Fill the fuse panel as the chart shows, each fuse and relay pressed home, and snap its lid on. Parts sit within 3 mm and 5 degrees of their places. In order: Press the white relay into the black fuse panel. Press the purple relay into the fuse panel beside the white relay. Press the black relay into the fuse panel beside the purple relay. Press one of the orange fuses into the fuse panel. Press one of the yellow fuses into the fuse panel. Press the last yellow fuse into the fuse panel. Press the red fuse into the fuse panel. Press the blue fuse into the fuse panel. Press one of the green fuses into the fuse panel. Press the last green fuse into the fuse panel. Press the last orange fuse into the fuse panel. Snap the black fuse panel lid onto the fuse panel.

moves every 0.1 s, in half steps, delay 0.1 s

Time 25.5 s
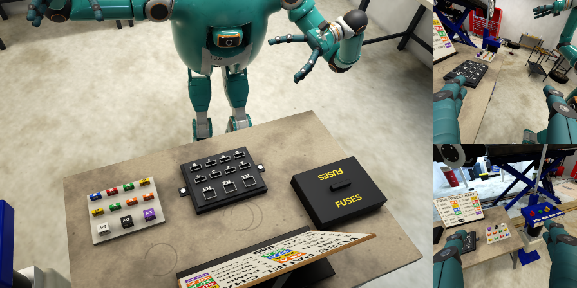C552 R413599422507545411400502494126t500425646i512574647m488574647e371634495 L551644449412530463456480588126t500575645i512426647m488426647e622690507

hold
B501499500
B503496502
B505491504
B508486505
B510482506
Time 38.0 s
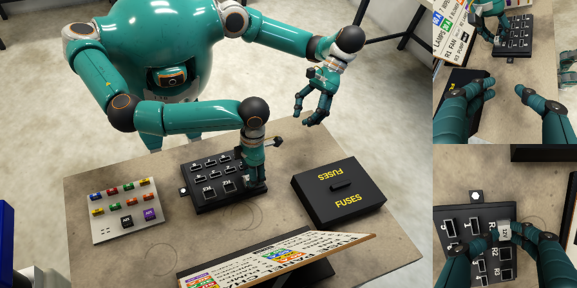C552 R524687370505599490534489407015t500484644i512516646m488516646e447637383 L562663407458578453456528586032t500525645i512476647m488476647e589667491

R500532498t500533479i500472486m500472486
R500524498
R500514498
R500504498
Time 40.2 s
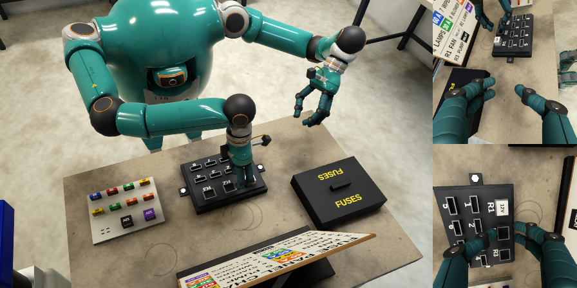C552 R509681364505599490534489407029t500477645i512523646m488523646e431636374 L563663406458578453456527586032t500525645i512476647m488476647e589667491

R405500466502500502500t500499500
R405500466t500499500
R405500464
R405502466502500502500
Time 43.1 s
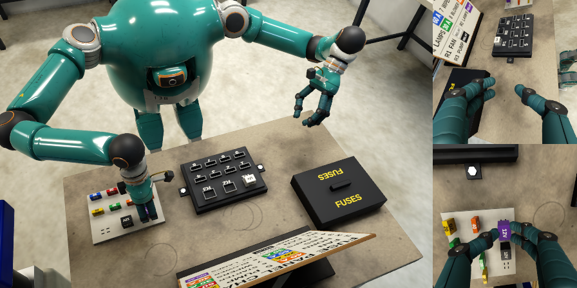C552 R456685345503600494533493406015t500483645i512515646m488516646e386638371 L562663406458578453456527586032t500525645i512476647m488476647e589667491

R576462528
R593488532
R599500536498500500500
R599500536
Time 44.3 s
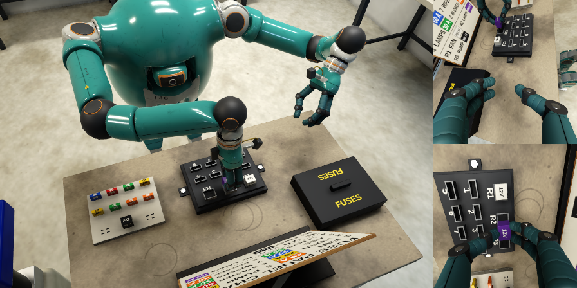C552 R509681364502600493533492406015t500483645i512515646m488516646e435636376 L563663406458578454456527586032t500525645i512476647m488476647e589667491

R500500500
hold
hold
hold
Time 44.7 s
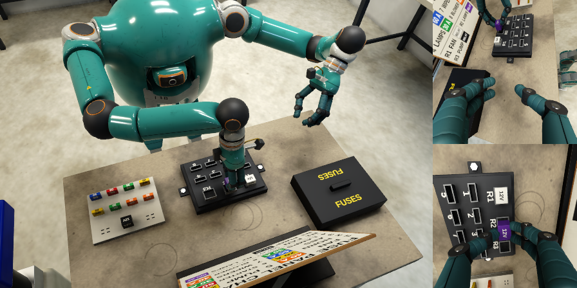C552 R510681364503600493533492406015t500483645i512515646m488516646e435636376 L563663406458578453456527586032t500525645i512476647m488476647e589667491

R500504500
R500510500498502500500
R500516500
R500518500500500500500
R500518502
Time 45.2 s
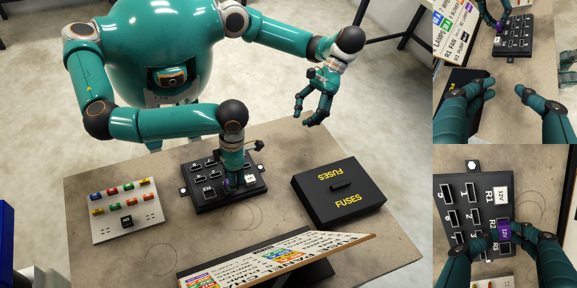C552 R510684364502600492533491406015t500483645i512515646m488516646e435637376 L563663406458578453456527586032t500525645i512476647m488476647e589667491

R500518502
R500518500
R498524500
R498530500
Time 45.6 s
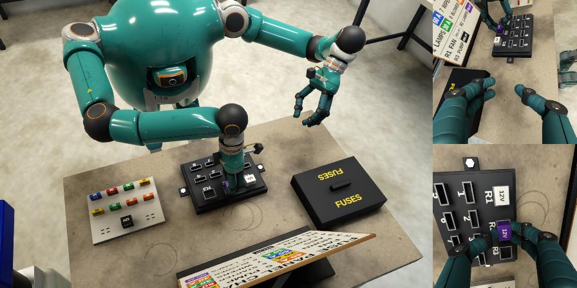C552 R510686364503600492533491406015t500484644i512515646m488516646e434639376 L562663407458578453456528586032t500525645i512476647m488476647e589667491

R500534498
R500532498
hold
R500514498
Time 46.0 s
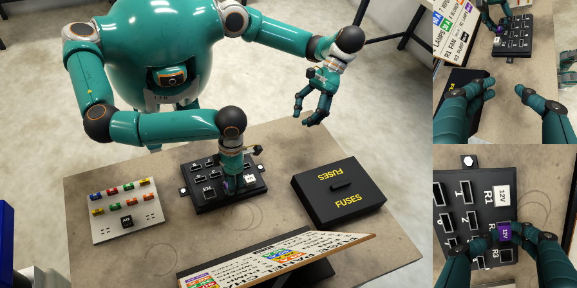C552 R510688364503600491533491406015t500484644i512516646m488516646e434639376 L562663407458578453456527586032t500525645i512476647m488476647e589667491

R500506498
R500500498
R500494498
hold
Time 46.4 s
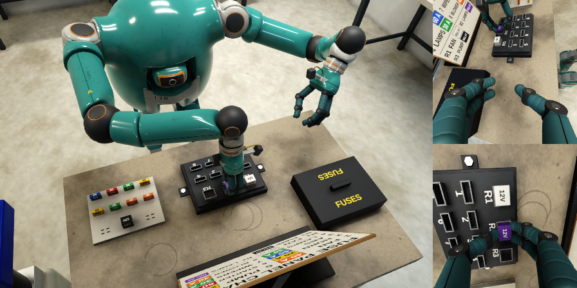C552 R510688364503600492533492406015t500484644i512516646m488516646e435639376 L563663406458578453456527586032t500525645i512476647m488476647e589667491

R500494500
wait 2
R500498500t500519491i500484494m500485494
Rt500501500i500499500m500499500
Rt500499500i500501500m500501500
Rt500498500i500503500m500503500
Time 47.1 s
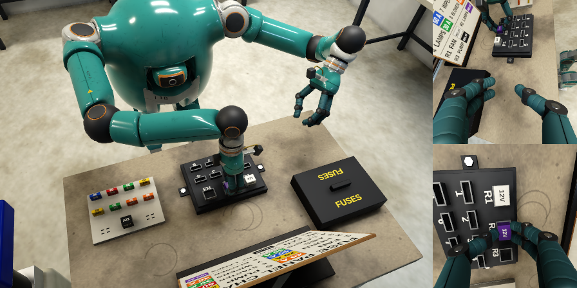C552 R510688364503600492533491406018t500482645i512517647m488517647e434639376 L563663406458578453456528586032t500525645i512476647m488476647e589667491

Rt500497499i500503499m500503499
R498498500t500497499i500504499m500504499
Ri500503500m500503500
R498496500t500498500i500504500m500504500
R489480495t500498501i500503500
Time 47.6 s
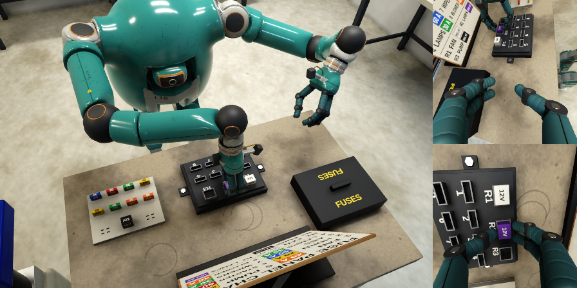C552 R509687364503600492533492406026t500478644i512521646m488521646e434638376 L563663406458578453456527586032t500525645i512476647m488476647e589667491

R475464491t500498501
R445474481t500498501
R418490470
R405500464
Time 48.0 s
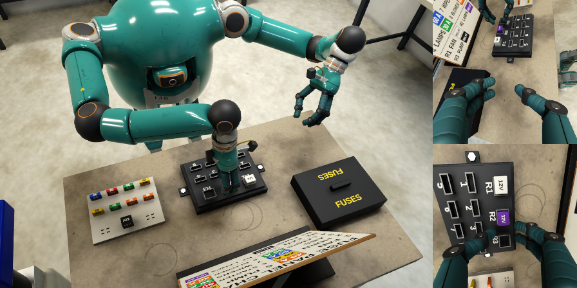C552 R501682361503600492533491406031t500476645i512523646m488524646e423636372 L563663407458578453456527586032t500525645i512476647m488476647e589667491

R403500464
R403502466
R405500466502498502500
R405500466
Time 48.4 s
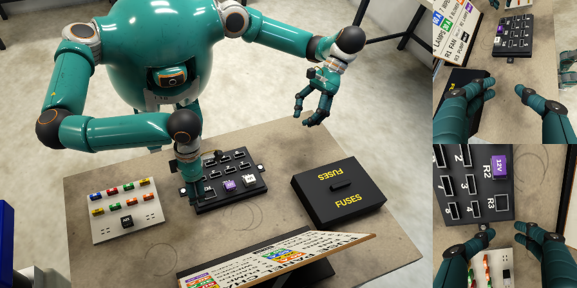C552 R479682353503600492533492406031t500476645i512524646m488524646e403637369 L563663406458578453456527586032t500525645i512476647m488476647e589667491

R405500464
R405502466
R405500468
R405500466
